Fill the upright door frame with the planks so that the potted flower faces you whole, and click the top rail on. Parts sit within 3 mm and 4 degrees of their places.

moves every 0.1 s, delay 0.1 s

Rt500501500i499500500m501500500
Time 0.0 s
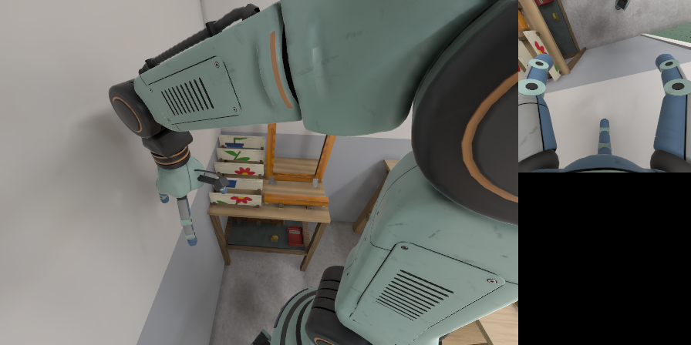C545 R463595316500600499424499435142t500418647i571541647m429541647e534510272 E459545

R500499502500505500500t500512500i490494500m510494500
R500498505500513500500
R500496508500518500500t500511499i491495499m509495499
R501495511500519500500t500507499i491495499m509495499
R501493515500519500500t500506500i490495500m510495500
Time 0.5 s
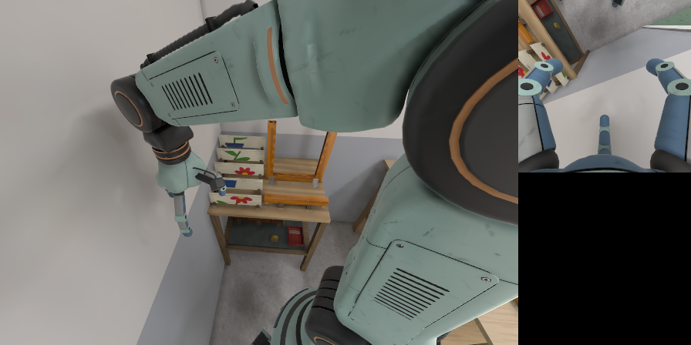C545 R463594318500600499413500451122t500431647i560534647m440534647e533510273 E459545

R501492518500519500500t500505500i490494500m510494500
R500491520500518500500t500506500i489494500m511494500
R500490523501518500500t500507500i490494500m510494500
R501489524501519500500t500508500i490494500m510494500
R501488525500519500500t500508500i490494500m510494500
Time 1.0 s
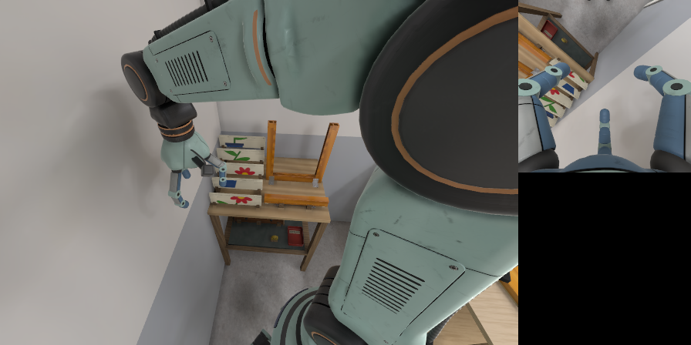C545 R463589329500600500401500484092t500441647i544526647m456526647e529510275 E459545

R501488525500519500500t500508500i490494500m510494500
R501489525501518500500t500509500i490494500m510494500
R501489525501519500500t500510500i496497500m504497500
R501489523500519500500t500512500i496497500m504498500
R501490521500519500500t500512500i498499500m502499500
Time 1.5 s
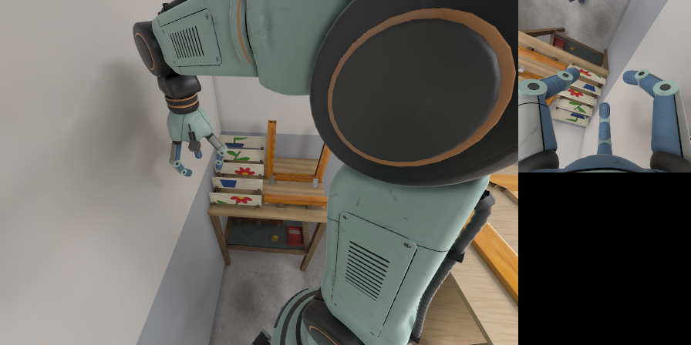C545 R464582344499600500403500524063t500457647i533518647m467519647e523512282 E459545

R501491519500519499500t500505499i491495498m509495498
R501493517501518500500t500516495i476486490m524486490
R500494515501518500500t500506499i493496498m507496498
R500494512500519500500t500500501i507504502m493504502
R500495510500519500500
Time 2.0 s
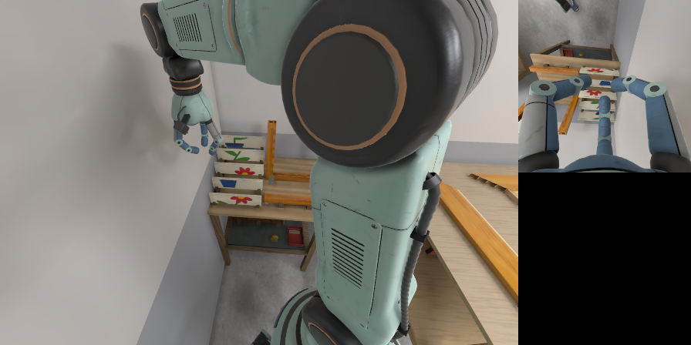C545 R464578353500600500417500556036t500469645i521512644m479512644e520514287 E459545

R500497508500518500500
R500498505501518500500
R500498503501514500500
R500499501500506500500
hold
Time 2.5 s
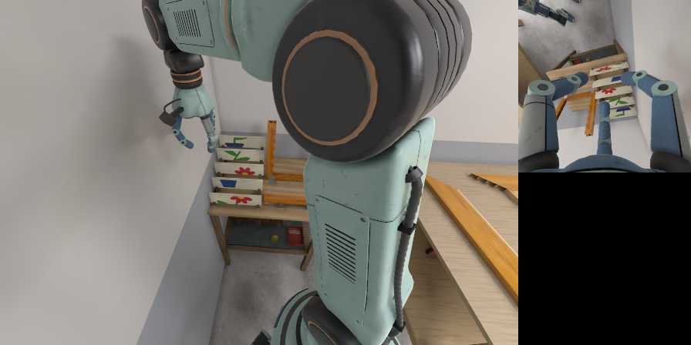C545 R464577355500600500435500576053t500465646i530517646m470517646e519514288 E459545

hold
R501501500
R501507499e500506500
R500515499e500516500
R500522499e499525500
R501524499500500500500e500526500
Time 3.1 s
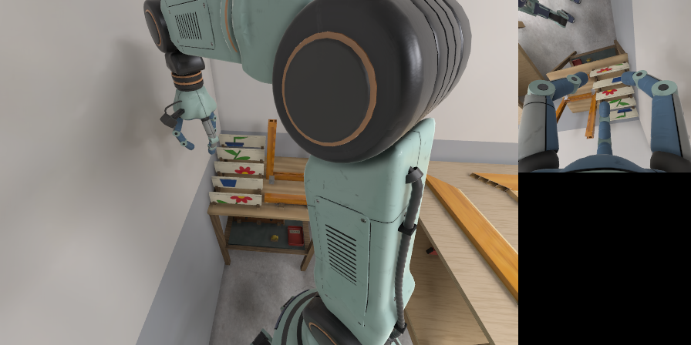C545 R465578355500600500435500576054t500465646i530517646m470517646e519516288 E459545

R500523500e500524500
R499521501e500522500
R499518501e500521500
R500517500e500521500
R500513500e500521499
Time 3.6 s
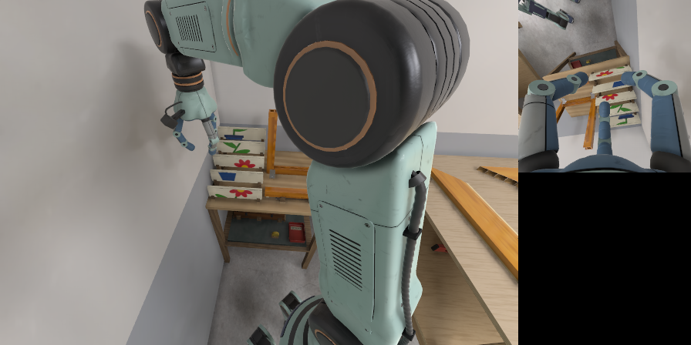C545 R465578355500600500435501576054t500465646i530517646m470517646e519515288 E459545

Re501512499
hold
hold
R500502501500500500500
hold
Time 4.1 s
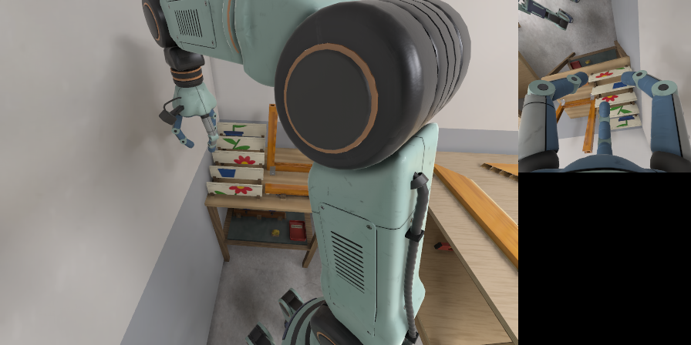C545 R465576355500600500435500576054t500465646i530517646m470517646e520516288 E459545

E502500
E519501
E548502
E579503
E597504
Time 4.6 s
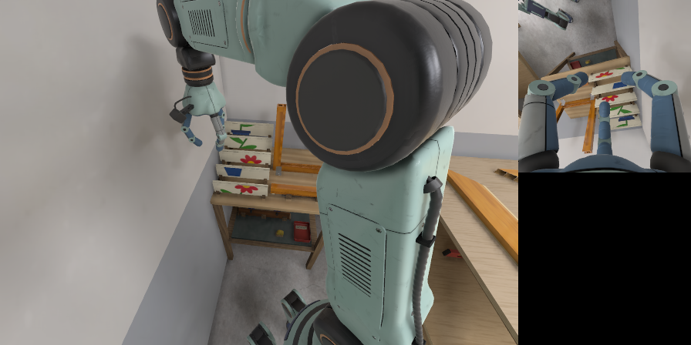C545 R474576357500600500441500580054t500465646i530517646m470517646e524515286 E463545

E595504
E572503
hold
hold
hold
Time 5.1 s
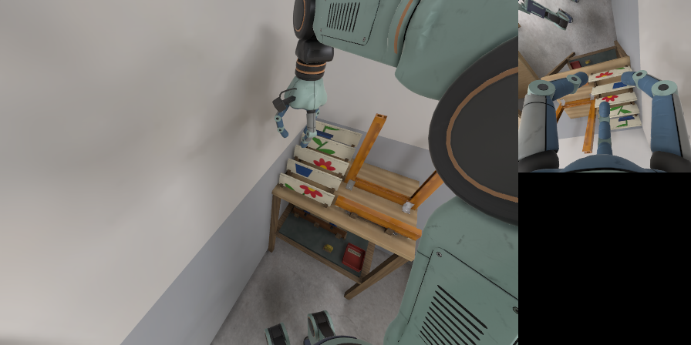C546 R529576356500600500480500598054t500465646i530517646m470517646e545515271 E487546

hold
hold
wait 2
B501500497
B505499490
B510498479
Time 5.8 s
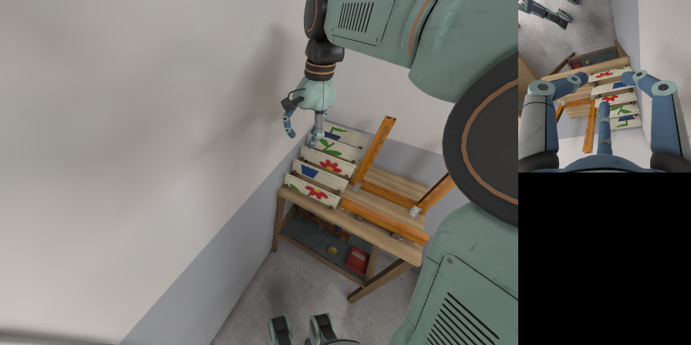C546 R532576356500600500482500598054t500465646i530517646m470517646e546515270 E488546

B516498467
B520497457
B524496448
R500500500 B528495440
B532494432
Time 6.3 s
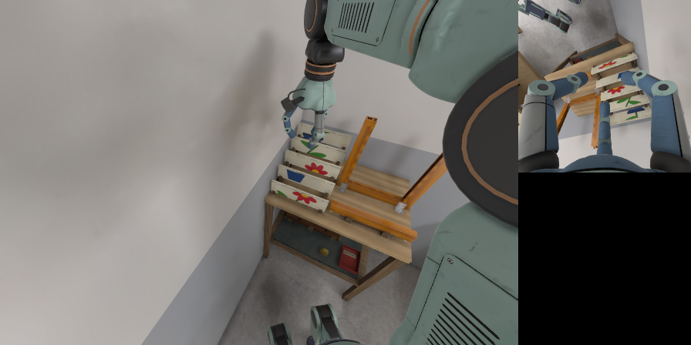C546 R532576356500600500482500598054t500465646i530517646m470517646e546515271 E488546

B534493427
B536492423
B537492422
B537493422
B535493424
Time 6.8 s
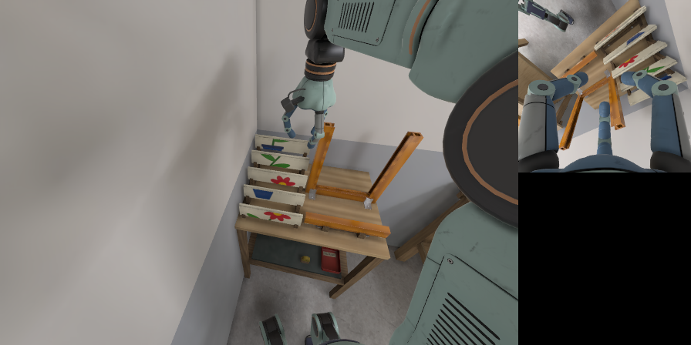C546 R532576355500600500482500598054t500465646i530517646m470517646e546515272 E488546

B534493426
B531494432
B529494437
B526495445
B521496454
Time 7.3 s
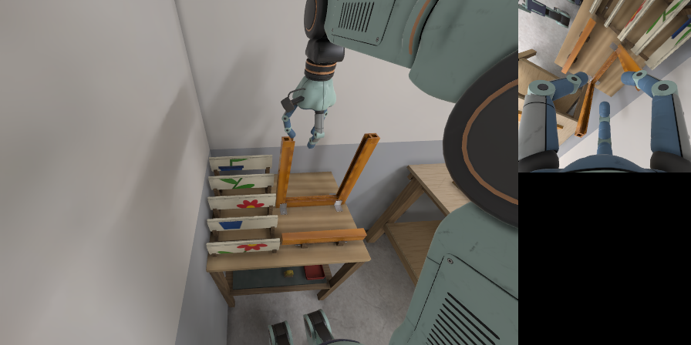C547 R532576355500600500482500598054t500465646i530517646m470517646e546515271 E488546

B517498464
B512499475
B506499486
hold
hold
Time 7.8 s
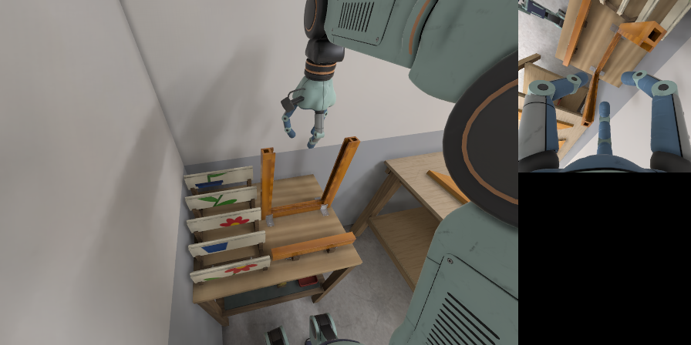C547 R532576355500600500482500598054t500465646i530517646m470517646e546515270 E488546

hold
hold
hold
hold
hold
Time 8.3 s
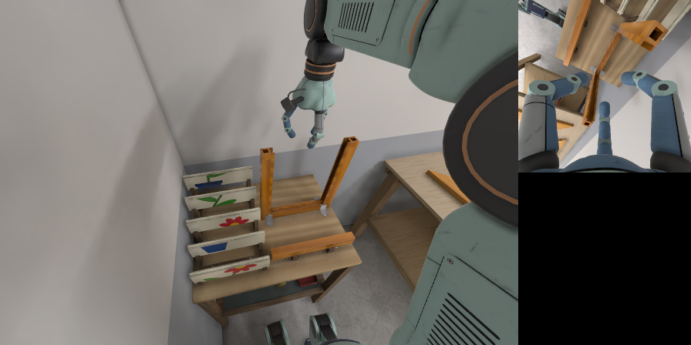C546 R531576355500600500482500598054t500465646i530517646m470517646e546515270 E488546

hold
R495506497
R489512493
R481519488
R476525485
R472530482
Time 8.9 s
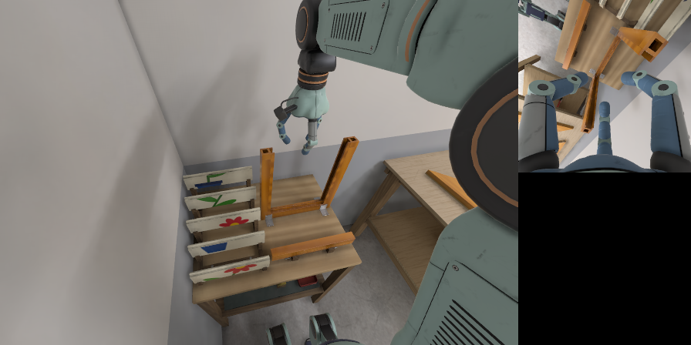C546 R527581353500600500482500598054t500465646i530517646m470517646e545514268 E488546

R469532481
R468533482
R467535482500499501500
R468535483
R468535483
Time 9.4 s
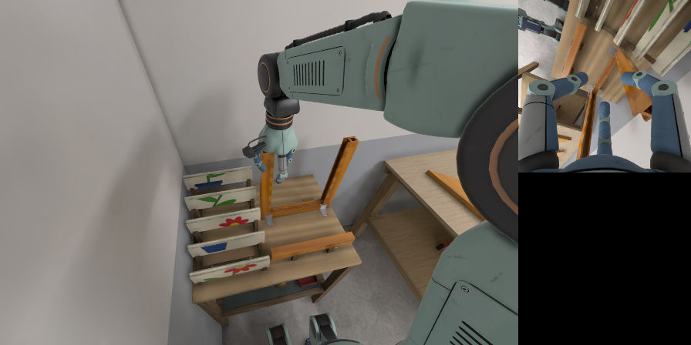C546 R510598343500600500481500598054t500465646i530517646m470517646e543514266 E488546

R468535483
R468536483
R469536484
R468537484
R468537484
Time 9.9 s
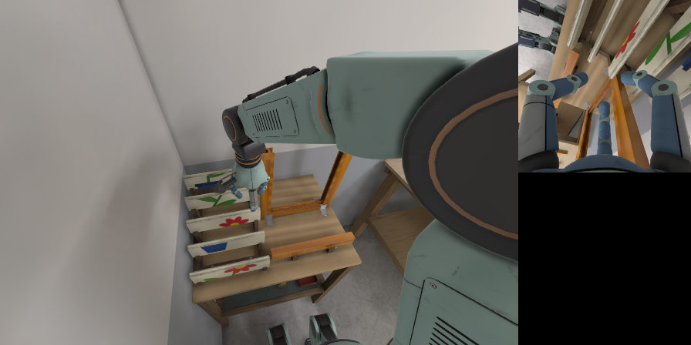C546 R493618334501600500481500598054t500465646i530517646m470517646e537516271 E488546

R470537484
R472537486
R476536488
R481532490
R487527492500499501500
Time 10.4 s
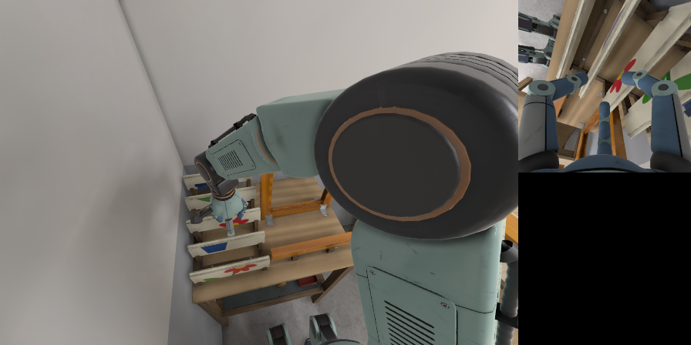C546 R476640326501600500481500598054t500465646i530517646m470517646e523524279 E488546

R492519496
R496513498
R498507499
hold
hold
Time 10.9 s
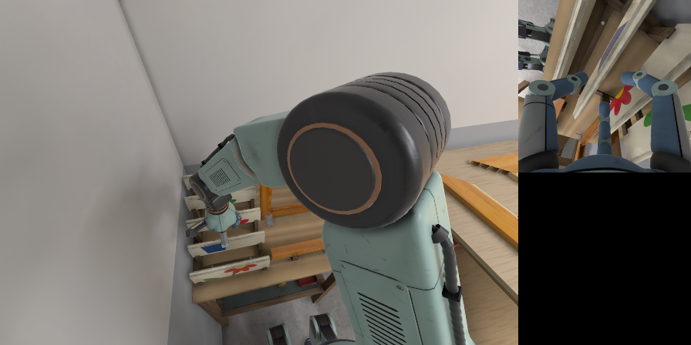C546 R473648324500600500480500598054t500465646i530517646m470517646e520526282 E488546

hold
R501505500
R501512499
R501518499
R500521499
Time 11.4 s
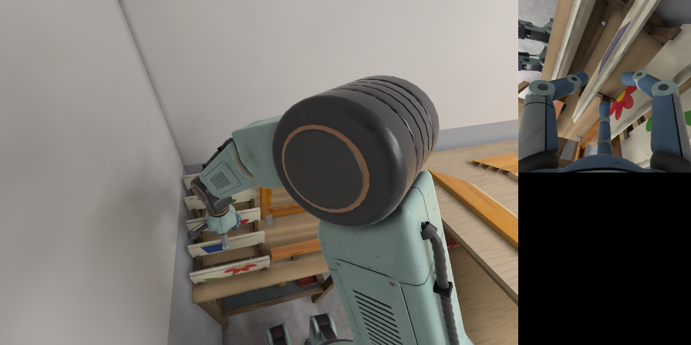C546 R473652324500600500480500598054t500465646i530517646m470517646e519528283 E488546

R500520500
R500517500t500505500i495497500m505497500
R500513500t500511500i490494500m510494500
R500508500t500511500i490494500m510494500
R500504500t500511500i490494500m510494500
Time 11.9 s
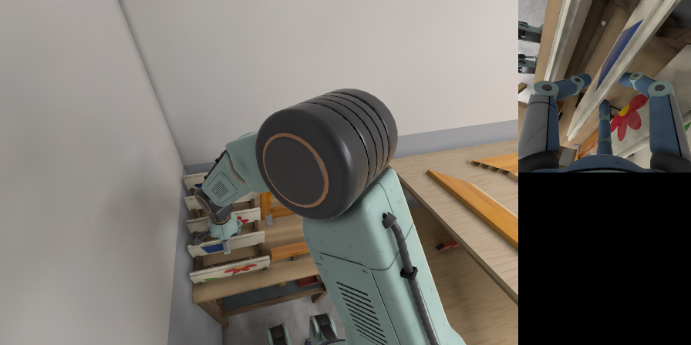C546 R473661324500600500480500598036t500474646i523513647m477513647e515532287 E488546

Rt500511500i490494500m510494500
Rt500509497i488493495m512493495
Rt500521488i473484481m527484481
Rt500533476i463477464m537478464
Rt500536473i467478466m532478466
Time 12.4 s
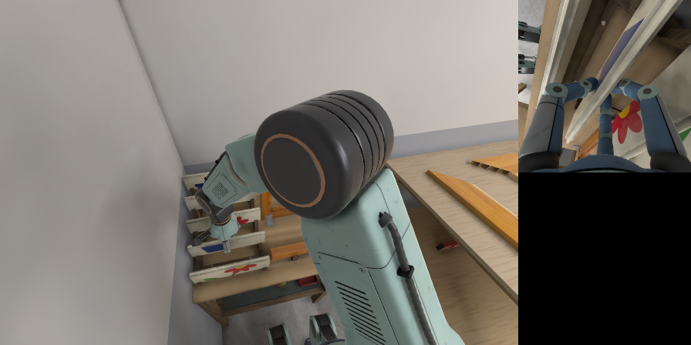C546 R473661323500600500480500598009t500482645i506508641m495508641e515532287 E488546

R500500500t500536473i470478467m530478468
Rt500535476i470477468
Rt500534476
hold
Ri470477467
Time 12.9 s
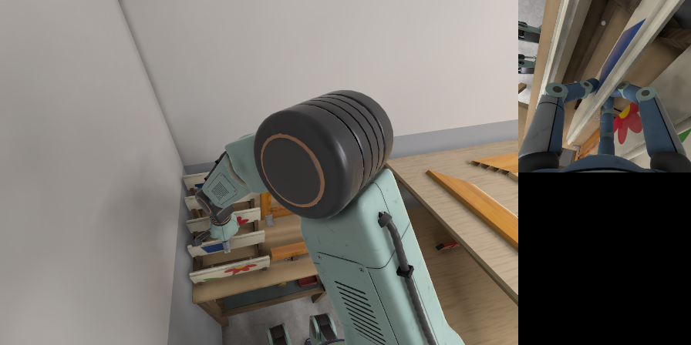C546 R473661323500600500480500598009t500483644i505509641m495509641e515532287 E488546

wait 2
R501491500
R502481501
R506469503
R511461506
R518457510
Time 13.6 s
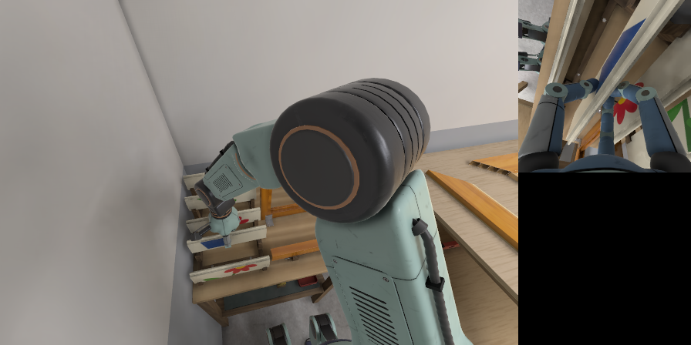C546 R476649325500600500480500598009t500483644i505509641m495509641e521526282 E488546

R523455513
R526455515
R528458515
R529459516
R530458516
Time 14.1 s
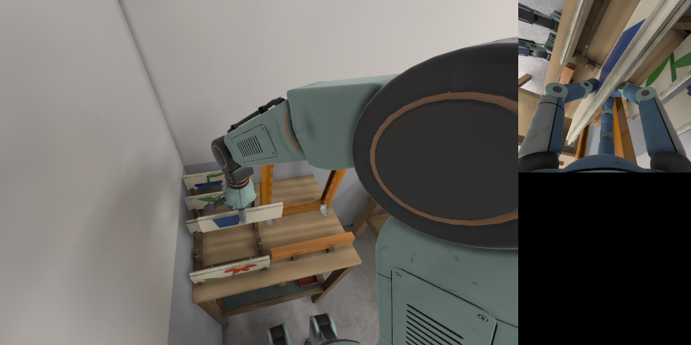C546 R489627332499600500480500598009t500483644i505509641m495509641e532519275 E488546

R530460516500500500500
R530459517
R531459517500501500500
R530460517
R530460517499500500500
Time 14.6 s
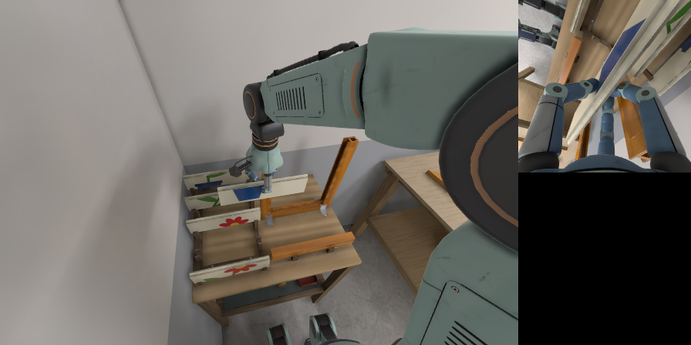C546 R505605340498600500481500598009t500483644i505509641m495509641e541514267 E488546

R530460517
R531461518500500500500
R531462519500500501500
R531464521
R532467524
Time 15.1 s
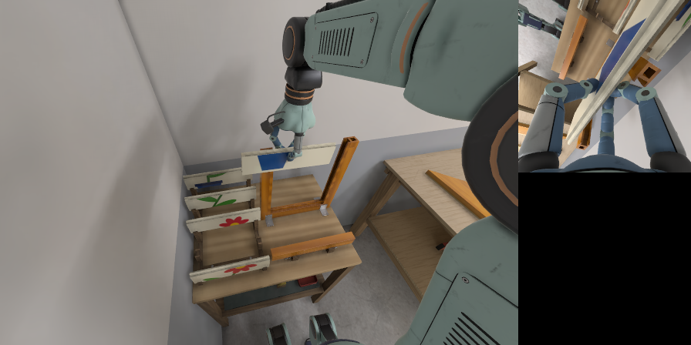C546 R522583350496600499480500598009t500483644i505509641m495509641e545514266 E488546

R530475529500500500500
R528484532
R524494532500500500500
R519501528
R512504520
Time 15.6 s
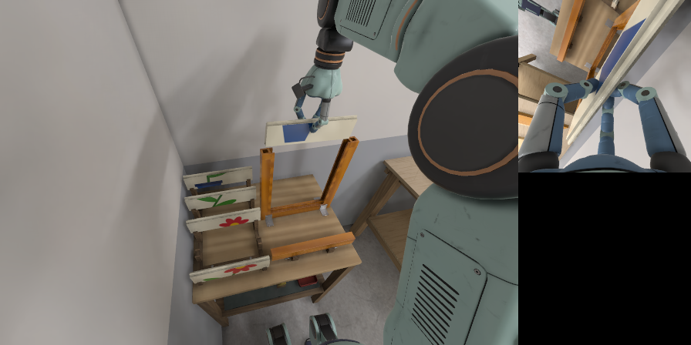C546 R538574367495600499480500598009t500483644i505509641m495509641e547521282 E488546

R507503513
R503501506
hold
hold
hold
R500504497500501500500
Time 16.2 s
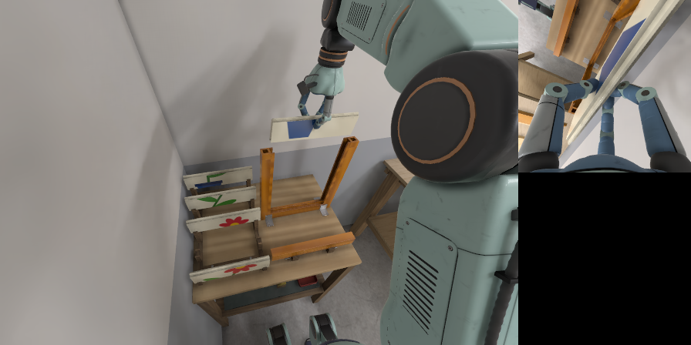C546 R540574371495600499480500598009t500483644i505509641m495509641e547523286 E488546

R500507495
R500508495500501501500
R500508497
R501508499
R501508500
